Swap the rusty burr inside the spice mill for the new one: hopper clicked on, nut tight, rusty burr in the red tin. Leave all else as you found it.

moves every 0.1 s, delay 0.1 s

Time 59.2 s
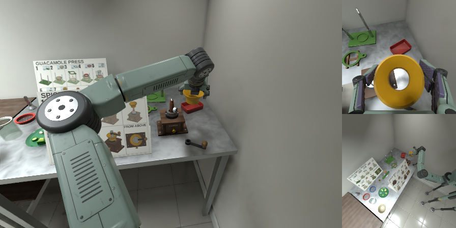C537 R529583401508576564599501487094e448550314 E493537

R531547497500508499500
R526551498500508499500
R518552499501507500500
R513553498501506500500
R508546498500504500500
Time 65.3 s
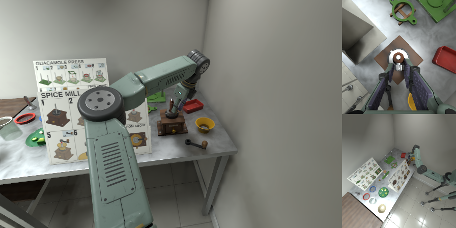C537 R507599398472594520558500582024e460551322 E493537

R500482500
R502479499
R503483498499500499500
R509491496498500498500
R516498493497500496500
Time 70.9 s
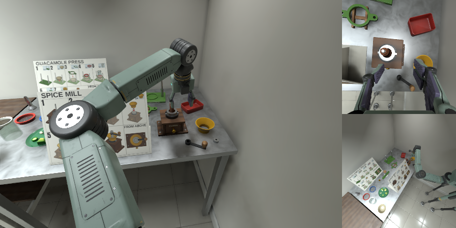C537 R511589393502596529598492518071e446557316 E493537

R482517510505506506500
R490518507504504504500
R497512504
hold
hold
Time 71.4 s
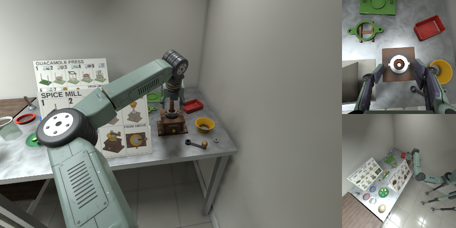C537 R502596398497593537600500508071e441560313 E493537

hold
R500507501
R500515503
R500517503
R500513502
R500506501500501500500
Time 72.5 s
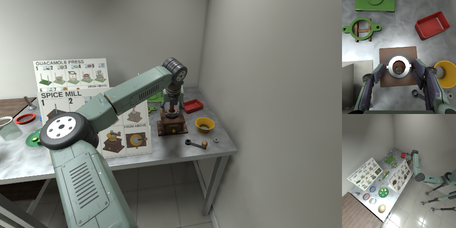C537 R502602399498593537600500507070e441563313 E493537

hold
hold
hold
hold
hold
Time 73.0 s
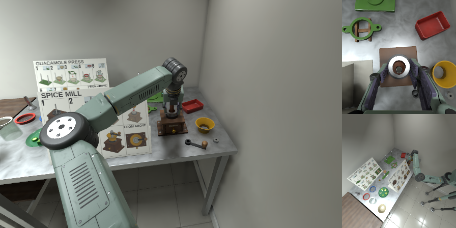C537 R502602399497593537600500507052e441563313 E493537

hold
hold
R500494500
R500486500
R500477500
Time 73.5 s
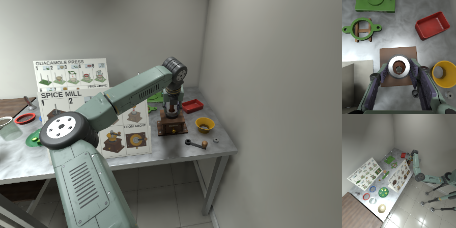C537 R502601399497593537600500507051e441563313 E493537

R500470499
R500461499
R500454500
R500455500e511482502
R500462498e509484501
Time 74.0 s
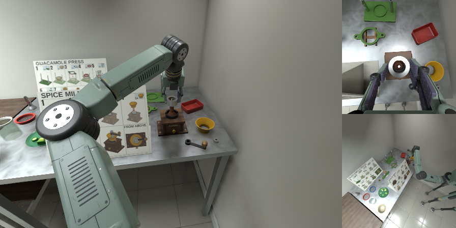C537 R502582399498593537600500507051e444554313 E493537

R500473493
R499483486
R498495476
R498506468
R498520463500499500500
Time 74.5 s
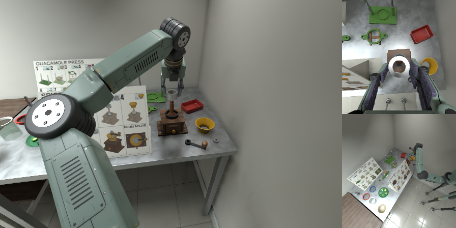C537 R502573392497592538600500507051e444549311 E493537

R498532459
R498541463
R499546467
R499551473e482527489
R499553478
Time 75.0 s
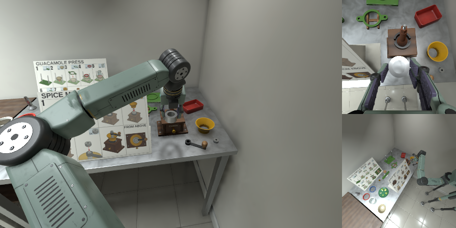C537 R501592373497592538600500508051e431556301 E493537

R499553485
R499552489
R500546493
R501536497
R500523499
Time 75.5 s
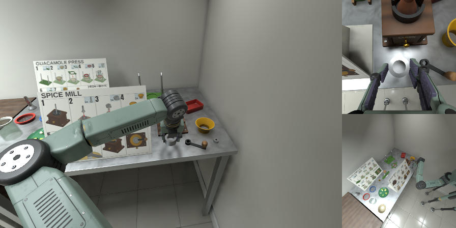C537 R500618367497593538600500508051e425570298 E493537

R500514500
R500506500
R500502500500500500518
hold
hold
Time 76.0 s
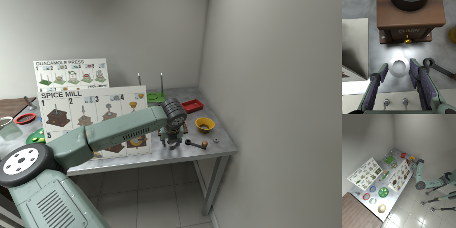C537 R500624367497593538600500508054e424573298 E493537

hold
hold
hold
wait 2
R501491498
R501482497
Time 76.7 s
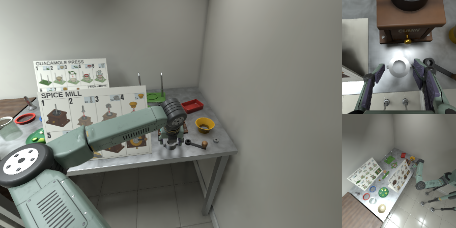C537 R500624367497593538600500508070e424573298 E493537

R500479500501500500500
R500478507502500500474
R501474517505502500500
R501467527508503500500
R501462534511504500500
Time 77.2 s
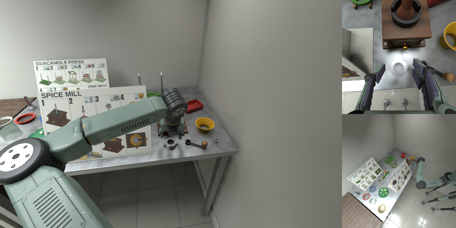C537 R501613370497591541600500507064e425568298 E493537

R501460538514504500500
R502460540515504500500
R502461540514504501500
R501470533510503501500
R500479527507502501500
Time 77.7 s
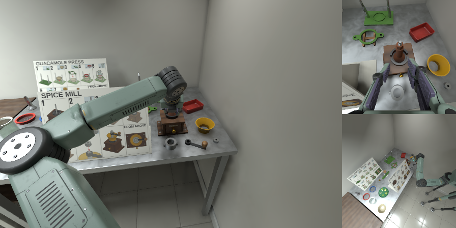C537 R502593389501580560600499500044e429562301 E493537

R500494519504501500500
R501508513502501500500
R500520510
R500524509
R500521507
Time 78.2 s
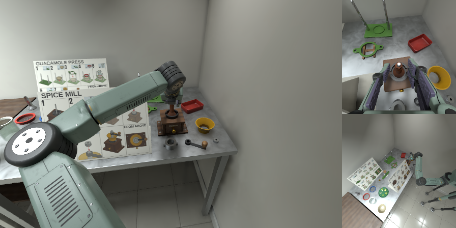C537 R502591399502576565600500497044e431563304 E493537

R501515505
R500506503
hold
hold
R500500499500500500465
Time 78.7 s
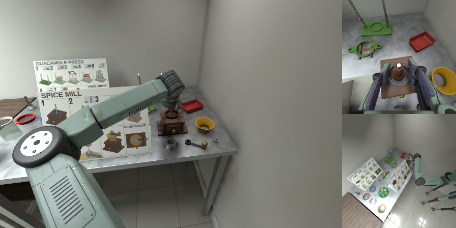C537 R502598401502576565600500497044e431567305 E493537

hold
hold
hold
hold
hold
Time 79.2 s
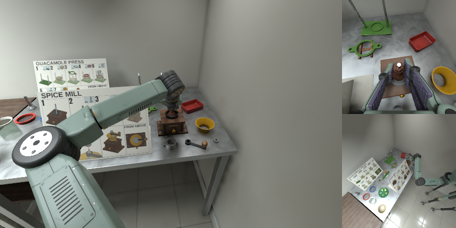C537 R502598401502576565600500497020e431567305 E493537

hold
hold
hold
hold
R500495500
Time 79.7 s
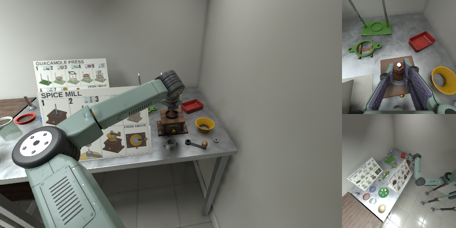C537 R502598401502576565600500497020e431567305 E493537

R500488500
R500478500
R500471500
R500462500
R500455500
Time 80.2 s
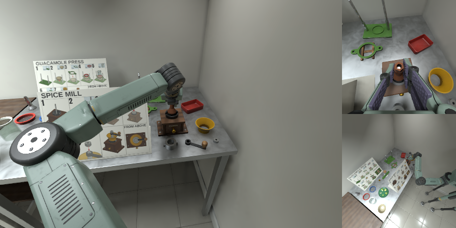C537 R502590401502576565600500497020e432563305 E493537

R500454500
R500461500
R502474503
R505486507
R510495515501499500500
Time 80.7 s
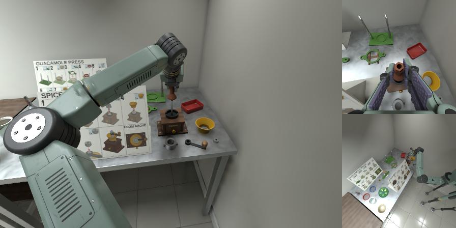C537 R502571401502576565600500497020e436553306 E493537

R516502523
R523509533
R527515539500499500500
R529519541500498499500
R529522541501498499500
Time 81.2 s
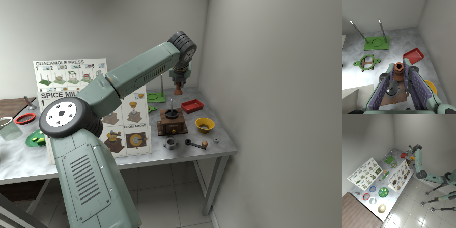C537 R511573415501576565600500498020e448553315 E493537

R528525540
R527528539501498500500
R525532536501498499500
R523536532
R519540527501499500500
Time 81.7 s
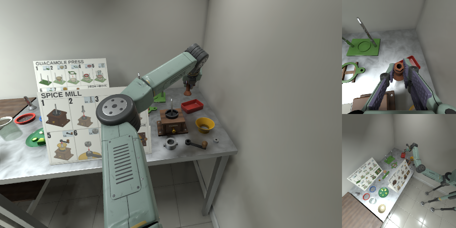C537 R526587435500576564600499502020e468560328 E493537

R515539520501499500500
R509533512
R503524505
R501512501
hold
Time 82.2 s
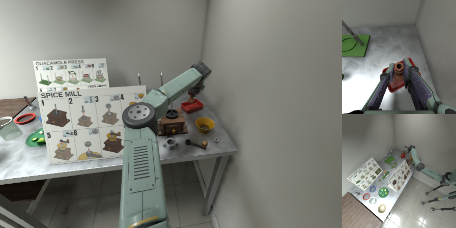C537 R532605444499576565600499503020e479569333 E493537

hold
hold
R501508501
R503517502
R505525503
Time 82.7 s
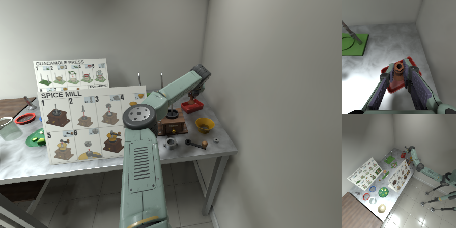C537 R533608445499576565600498503020e479570333 E493537

R505525503
R503519502
R501512500
R500506499
R500502500500500500518
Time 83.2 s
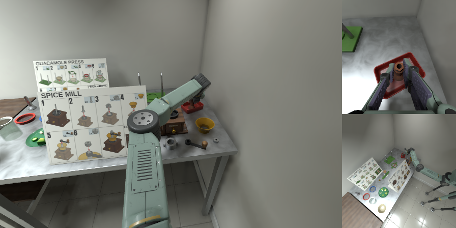C537 R534618446499576565600499503020e480575334 E493537

hold
R500501500
hold
hold
hold
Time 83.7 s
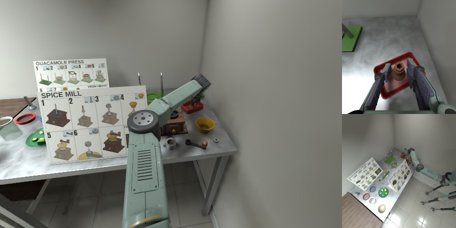C537 R534618446499576565600499503038e480575334 E493537

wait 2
R500490497
R500479493
R500467488
R499462485
R496455484
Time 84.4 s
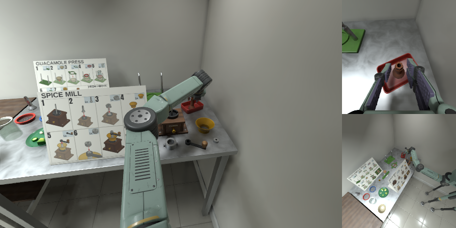C537 R534611443499576565600499503038e478572333 E493537

R491454485500501500506e485482493
R480454487e481482491
R469458490500501500500
R459463493500502500500
R453469496500502500500
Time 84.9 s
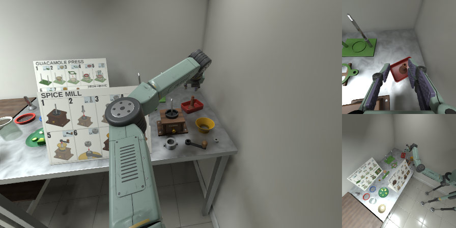C537 R527587436500575566600499502044e469561329 E493537

R448474499501502501500
R447478500501502501500
R446481501501502500500
R444482503501502500500
R444483503
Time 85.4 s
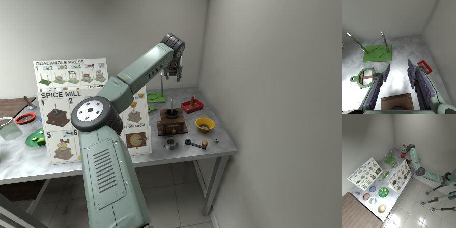C537 R501574435502574567600499498044e454557321 E493537

R445483503501501501500
R448483502501501501500
R452482501501501500500
R464484500
R477488499
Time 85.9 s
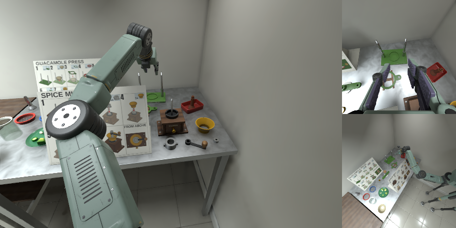C537 R473565436503573568600500495044e446555315 E493537

R489493500
R495498500500500501500
hold
hold
hold
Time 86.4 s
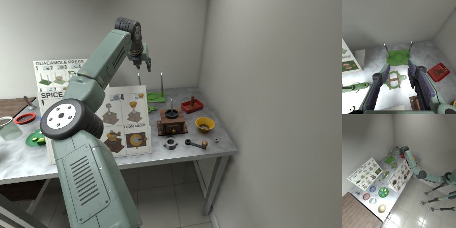C537 R467562436503573568600500495044e445554314 E493537

B504503504
B512508512
B522515521
B531522528
B538528535
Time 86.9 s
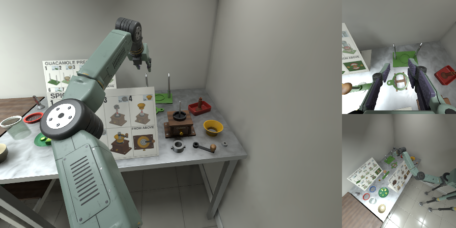C536 R467562436503573568600500495044e448554313 E493537

B545533542
B549536548
B554539552
B556542554
B557542554
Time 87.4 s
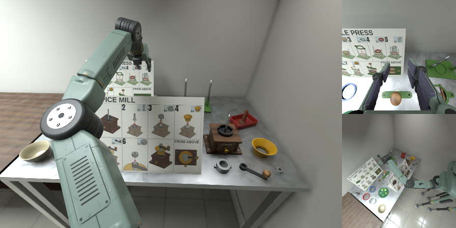C536 R467562436503573568600500495044e450554313 E493537

B555541553
B555541553
B551538550
B545534544
B540530539
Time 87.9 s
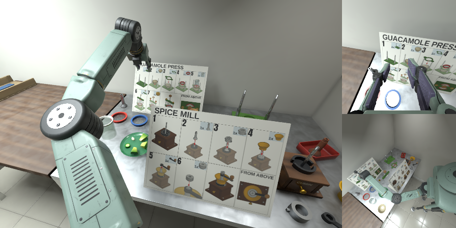C537 R466562436503574568600500495044e450554313 E493537

B533524531
B526518525
B517511516
B508505508
hold
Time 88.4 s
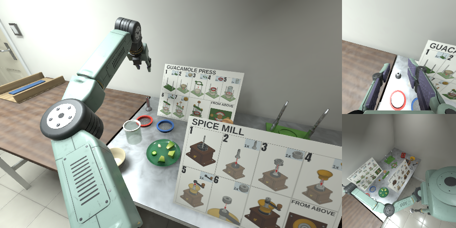C537 R467562436504573568600500495044e446554314 E493537

hold
hold
hold
R500510500
R500520499
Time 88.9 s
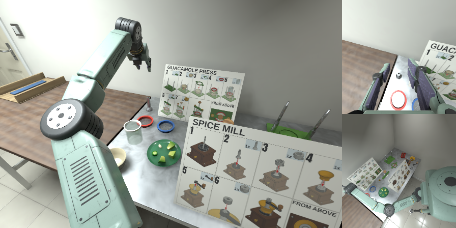C537 R467562436503573568600500495044e446554314 E493537

R499535498
R498544496
R498551496
R499553497
R500552500
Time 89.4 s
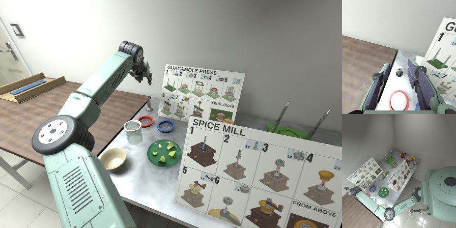C537 R466583435503573568600500495044e438563311 E493537

R500546503
R500535505
R500524505
R500511503
R500503501
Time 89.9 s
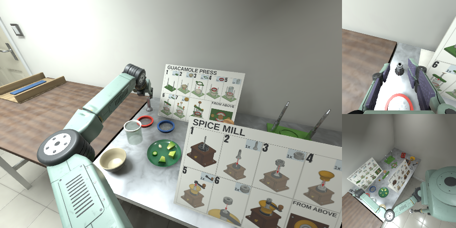C537 R466602437503573568600500495044e436574311 E493537

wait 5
R501500499
hold
R500500500
hold
R500501501
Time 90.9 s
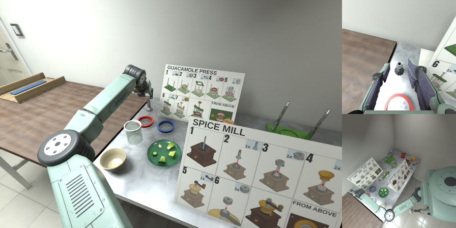C537 R466602436503573568600500495044e436575311 E493537

R501507503
R501516506
R501524510500501500500
R501528512
R501526511
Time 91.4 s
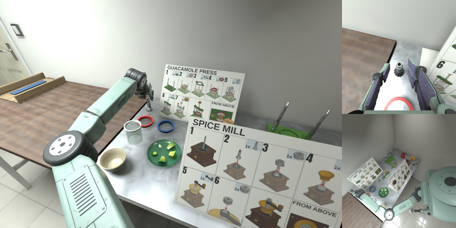C537 R466608439504573568600500494044e437577312 E493537

R501524509
R500518507
R500513505
R501506503
hold
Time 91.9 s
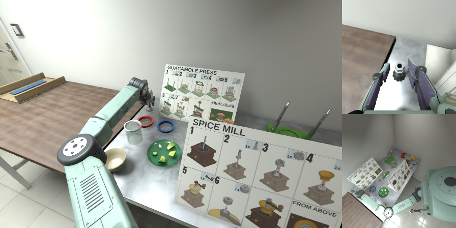C537 R467619443504573568600500494044e440583315 E493537

hold
R499500499500500500465
hold
R500500500
hold
hold
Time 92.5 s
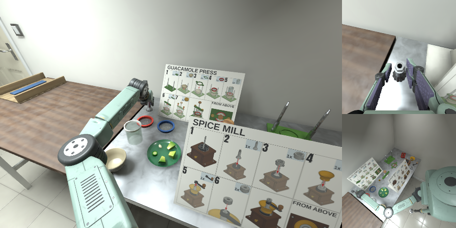C537 R467619444504573568600500494032e440583315 E493537

hold
hold
hold
hold
hold
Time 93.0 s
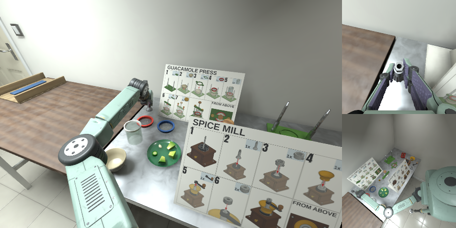C537 R467619444504573568600500494020e441583315 E493537

R500491500
R501480499
R504465495500501500500
R508456490500502500500
R512451485500503500500
